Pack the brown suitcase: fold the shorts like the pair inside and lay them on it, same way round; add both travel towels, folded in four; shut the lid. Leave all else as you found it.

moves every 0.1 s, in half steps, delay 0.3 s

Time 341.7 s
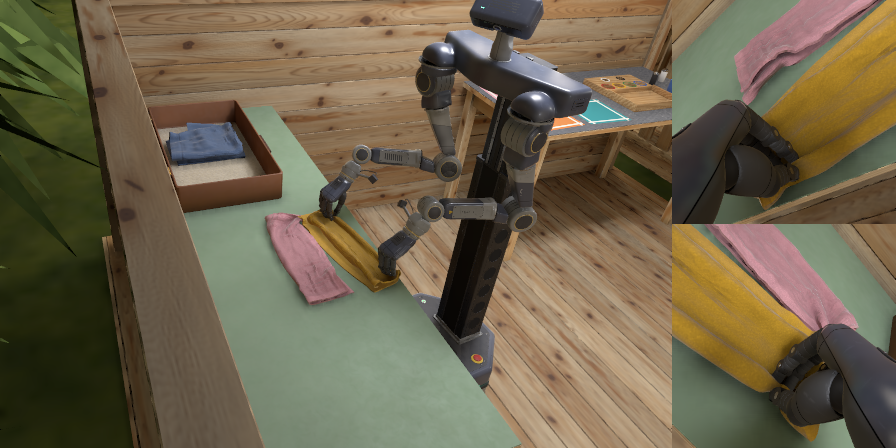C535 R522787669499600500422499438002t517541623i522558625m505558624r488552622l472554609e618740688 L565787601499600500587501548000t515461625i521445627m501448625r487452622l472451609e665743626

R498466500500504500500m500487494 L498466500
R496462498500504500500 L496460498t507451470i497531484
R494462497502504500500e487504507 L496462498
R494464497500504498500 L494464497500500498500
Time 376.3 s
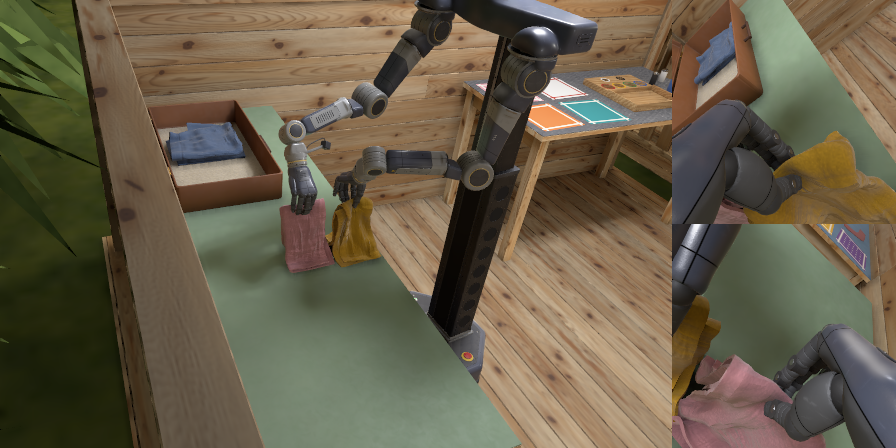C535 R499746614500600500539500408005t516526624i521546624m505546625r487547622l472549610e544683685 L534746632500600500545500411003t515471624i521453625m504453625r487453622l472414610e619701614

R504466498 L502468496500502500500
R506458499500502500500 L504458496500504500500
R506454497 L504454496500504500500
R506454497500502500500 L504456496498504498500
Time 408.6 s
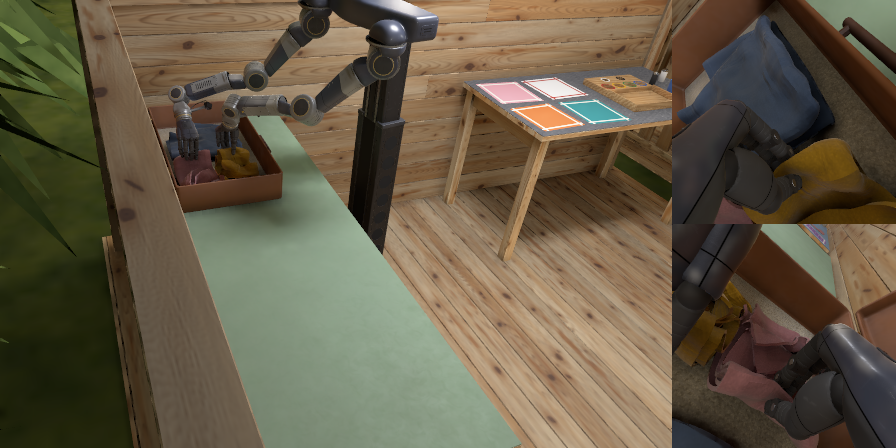C535 R390774732508598481538479410004t516527624i521547625m504547626r487547622l472549610e443707777 L423773750505599487538486409003t515471624i521453625m504453625r487453622l472414610e495702697

R512464481504500500500 L512464479502500500500
R512462479504500502500 L512460477
R512462479504500502500 L512462479502498500500
R512464479 L512464479
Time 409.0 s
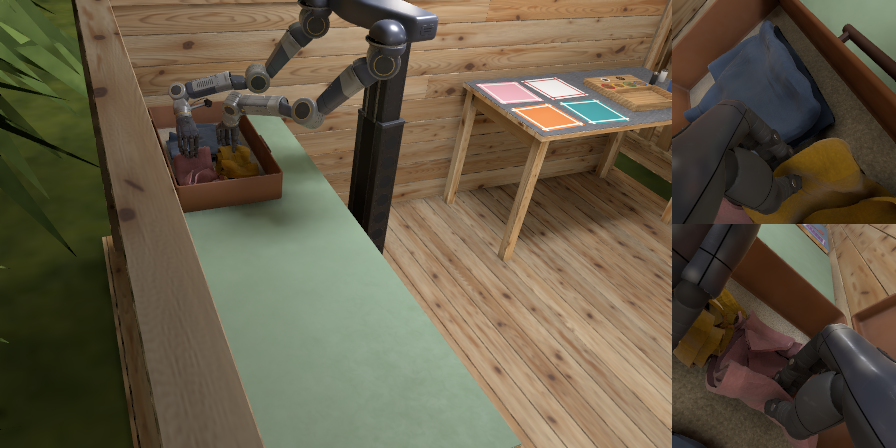C535 R391769730508598482538480409004t516527624i521547625m504547626r487547622l472549610e446710777 L424768747505599488538488408003t515471624i521453625m504453625r487453622l472414610e497704692

R512464479504500500500 L512464477502500500500
R512466477 L512464477e507500473
R514466475504500502500 L512466475502500500500
R514464475504500502500 L512464475504500500500
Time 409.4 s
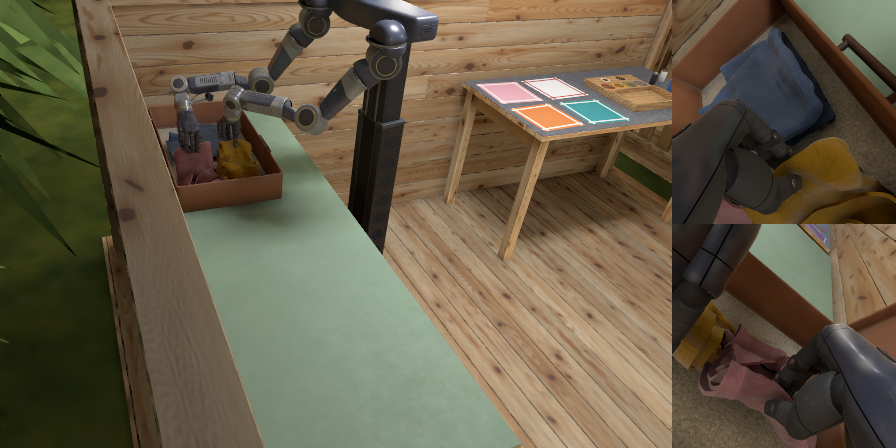C535 R392762726507598484538483409004t516527624i521547625m504547625r487547622l472549610e448712776 L426761743504599490539489409003t515471624i521453625m504453625r487453622l472414610e499706688

R515464473504500502500 L515464473
R513466473504500502500 L515466473502500502500
R515468471 L515468473502500502500
R515468471504500500500 L515470471504500500500
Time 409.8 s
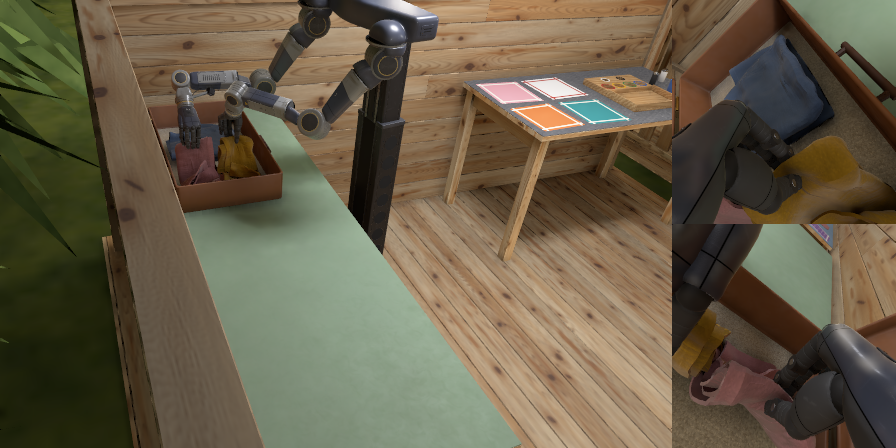C535 R395754720505599487538486409004t516527624i521547624m504547625r487547622l472549610e450713774 L428753738504600492539491408003t515471624i521453625m504452625r487453622l472414610e501707682

R515470471504500502500 L515470469
R515472469504500502500 L515472469502500500500
R517476468506500503500 L515474469502500500500
R517478466508500503500 L517476468504500502500
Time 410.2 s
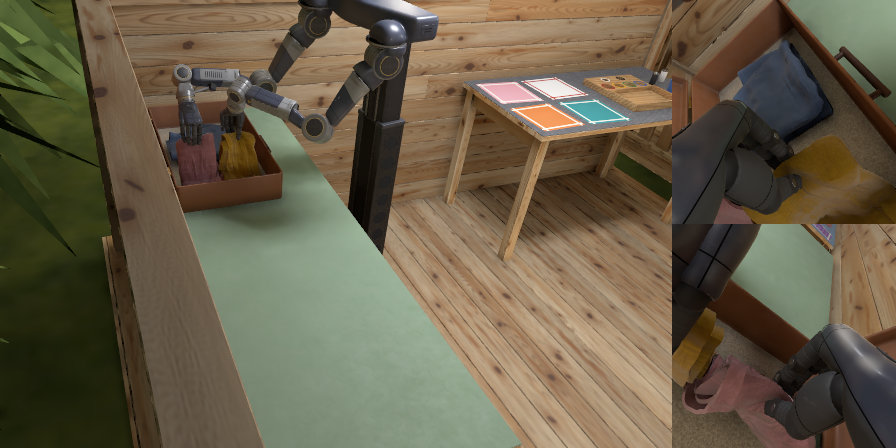C535 R397747714504599490538489408004t516527624i521547624m504547625r487547622l472549610e451712770 L431746731503600495539494408003t515471624i521453625m504452626r487453622l472414610e505709677

R518480464508500503500 L517478466504500502500
R518482464508500503500 L518480464504500500500
R518482464508500505500t505545477 L517484466504500500500
R515486469 L515488473504500502500
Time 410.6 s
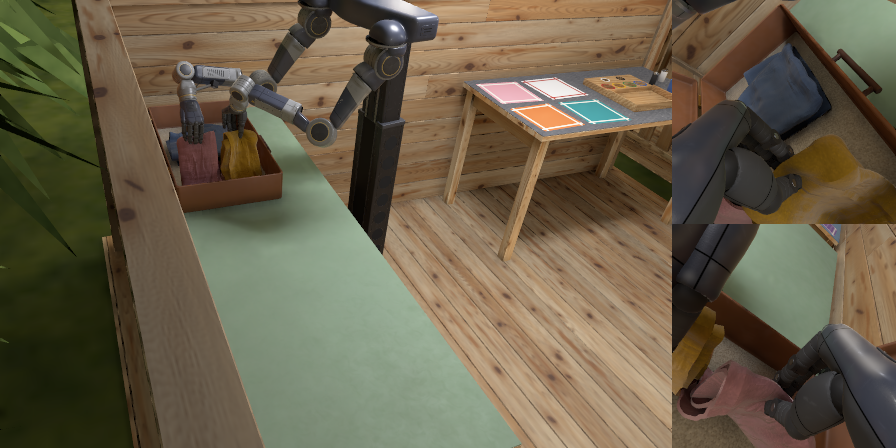C535 R400743707503600494538494408004t516527624i521547624m504547625r487547622l472549610e451712768 L434741725501600497539497408003t515471624i521452625m504452626r487453622l472414610e508710674

R512492479504500502500 L510490481
R507496493 L505494490
hold
R502498502
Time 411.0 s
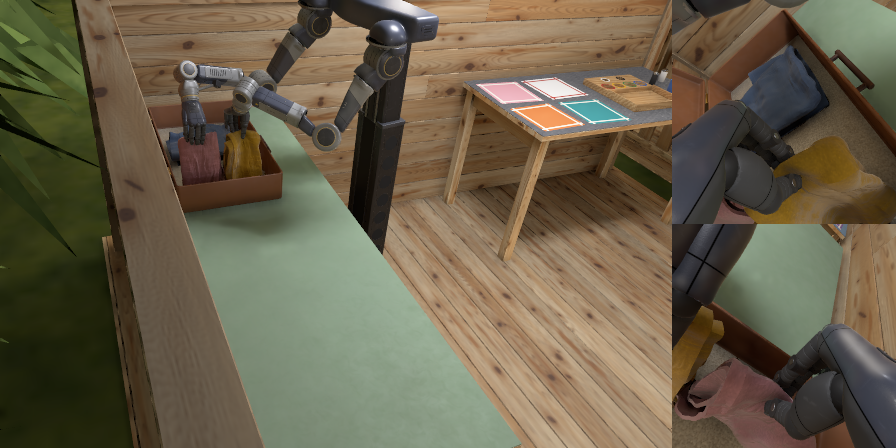C535 R403740700500600499538499408004t516527624i521546624m504546625r487547622l472549610e450710764 L436738718500600500539500408003t515471624i521452625m504452626r487453622l472414610e512712671

hold
hold
L504498500
hold
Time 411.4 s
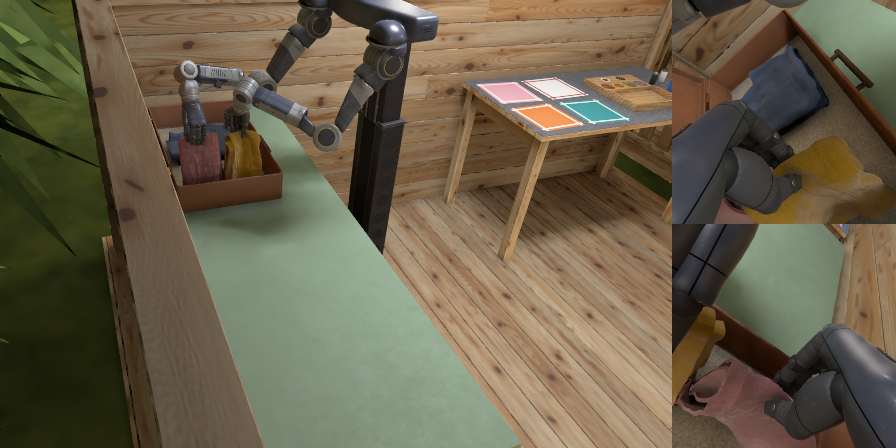C535 R403740700500600500539500408004t516527624i521546624m504546625r487547622l472549610e450710763 L436738717500600500539500408003t515471624i521452625m504452626r487453622l472414610e513712670

hold
hold
hold
hold
R502500500 L502500502
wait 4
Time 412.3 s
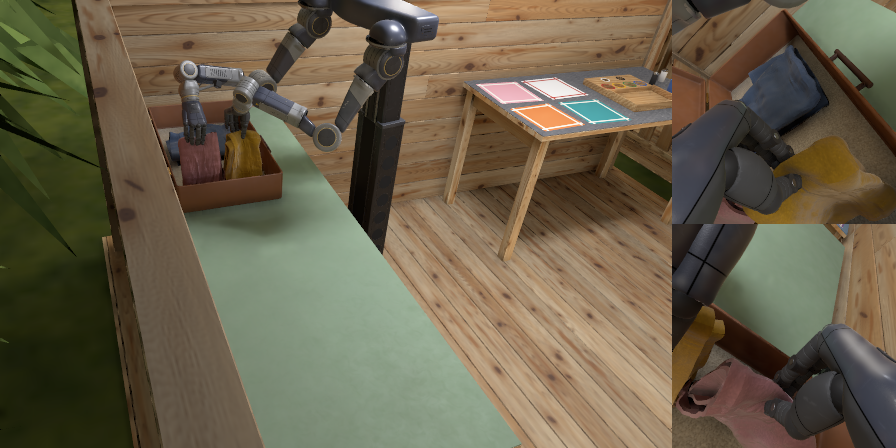C535 R403740699500600500539500408004t516527624i521546624m504546625r487547622l472549610e450710763 L437738717500600500539500408003t515471624i521452625m504452626r487453622l472414610e513712670

hold
hold
R499500508500500500500 L499500506
R496502516498500500500 L497502514
R494506523496500500500 L494506522498500500500
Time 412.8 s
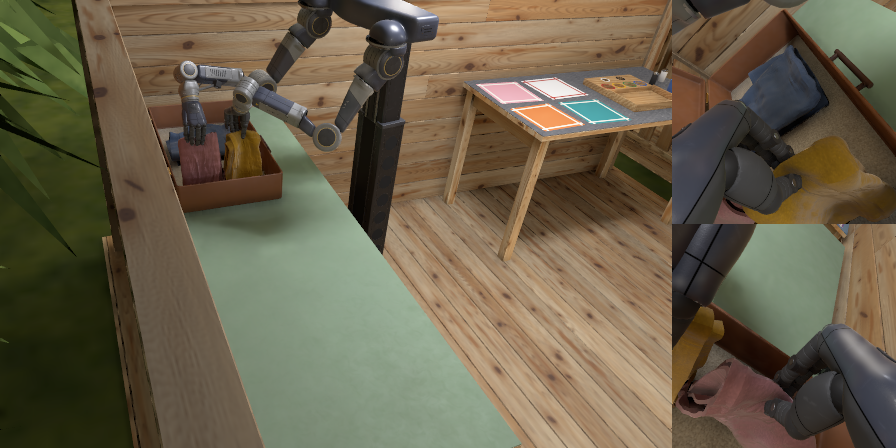C535 R403740699500600500539500408004t516527624i521546624m504546625r487547622l472549610e450710763 L436738717500600500539500408003t515471624i521452625m504452626r487453622l472414610e512712670

R493508529496500498500 L491508529496500498500
R491510531496500498500 L491510531496502498500
R489510529496500500500 L491512531496502500500
R491512529496500500500 L489512529496500500500
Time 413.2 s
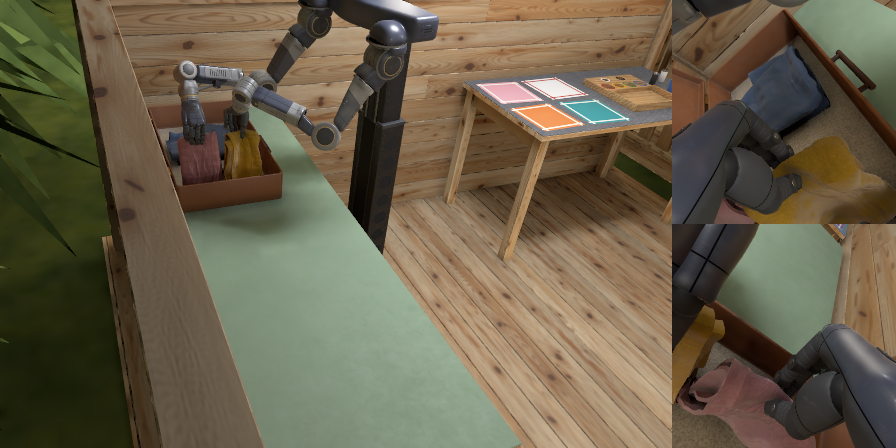C535 R402741702500600498539498408004t516527624i521546624m504546625r487547622l472549610e450711765 L435739720500600499539499408003t515471624i521452625m504452626r487453622l472414610e511711671

R493512527496500498500 L491512527
R491514527496500498500 L492514525496500500500
R492514525496500498500 L493516525
R493516525496500500500 L492516525496500500500
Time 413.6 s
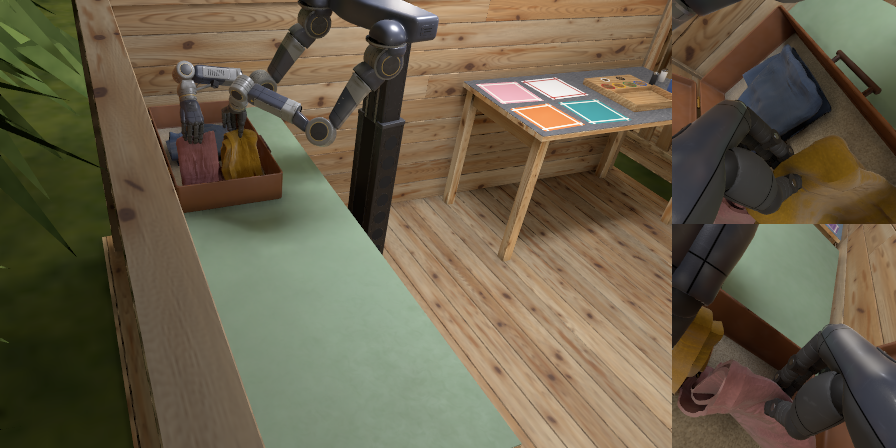C535 R399744709502600494539494408004t516527624i521547624m504547625r487547622l472549610e451712768 L433742727502600496538495408003t515471624i521452625m504452626r487453622l472414610e507709675

R493518525496500500500 L494518523
R494518523496500498500 L494520523498500500500
R492518523 L494522522496500500500
R492520521498500500500 L494522522496500500500
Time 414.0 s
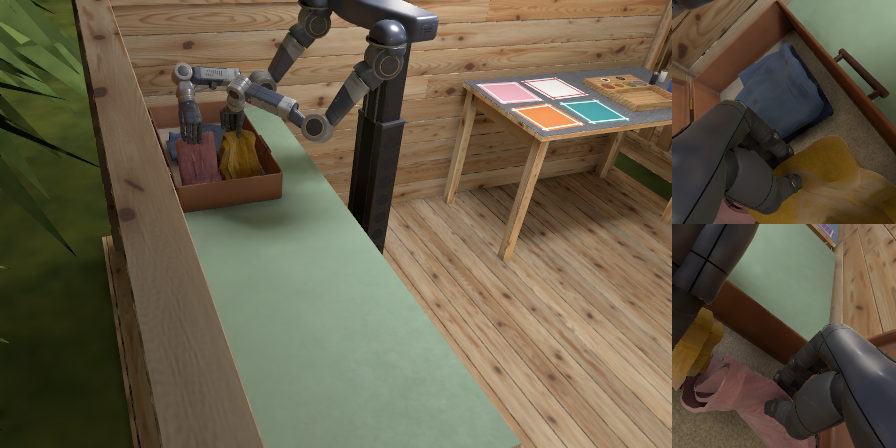C535 R397747715504600491538490408004t516527624i521547625m504547625r487547622l472549610e451712771 L430746732503600493538493408003t515471624i521452625m504452626r487453622l472414610e504708678

R494522522496500500500 L494522522
R494522522496500500500 L494522522498500500500
R494522522496500500500 L494524520496500498500
R494522520496500500500 L494526520
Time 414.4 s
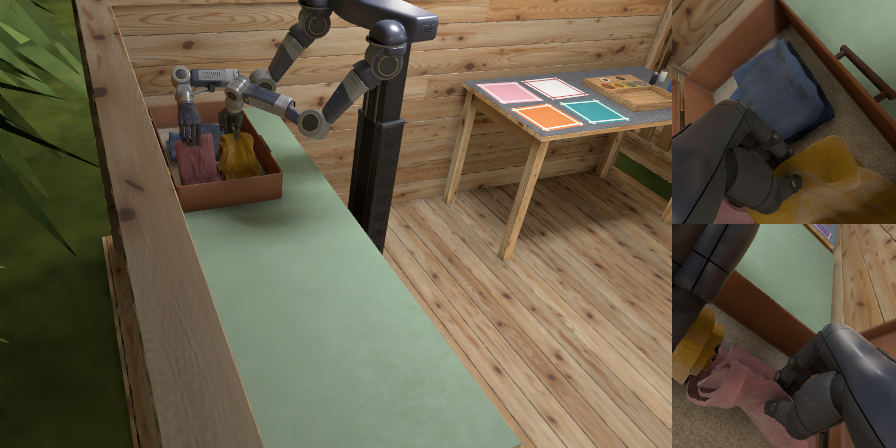C535 R395752720505599489538488408004t516527624i521547625m504547625r487547622l472549610e450712773 L428751737504599491538490408003t515471624i521453625m504452626r487453622l472414610e501706682

R496524520496500498500 L496524520498500500500
R496524518 L496524518
R496522518498500500500 L494524518498500500500
R496522518498500500500 L494524516
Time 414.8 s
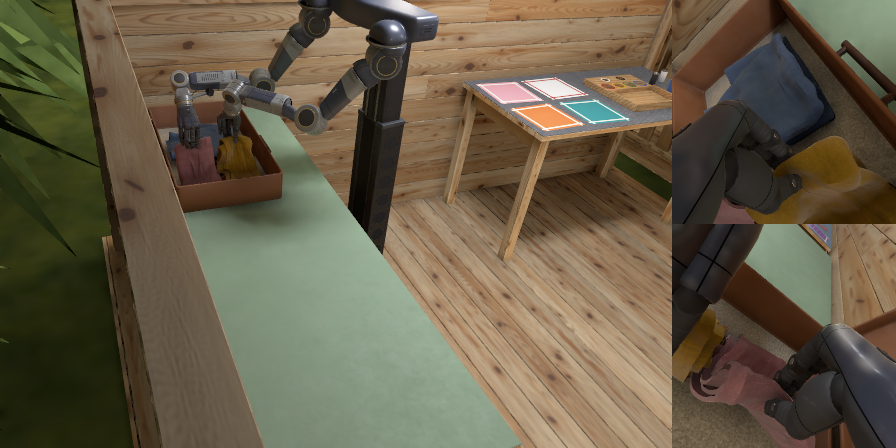C535 R393758724506599485538484409004t516528624i521547625m504547625r487547622l472549610e449712775 L426757742505599489538488408003t515471624i521453625m504452626r487453622l472414610e498705686

R494524518498500500500 L496524518
R494524518498500500500 L496526518
R496524518 L496526516
R498524516498500500500 L497528514
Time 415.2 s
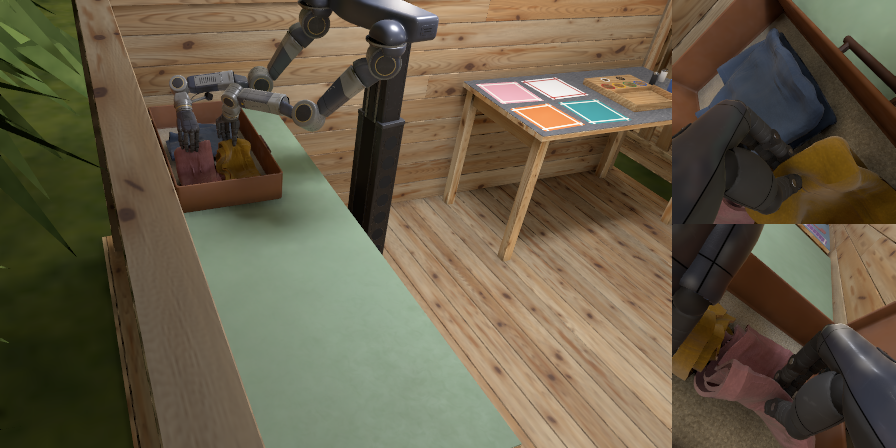C535 R391763728507598483538482409004t516528624i521547625m504547626r487547622l472549610e448711776 L424762746506599488538486408003t515471624i521453625m504453625r487453622l472414610e496703691

R497524514 L499526514
R499518512 L499520510
R501512508 L499512506
L502504504
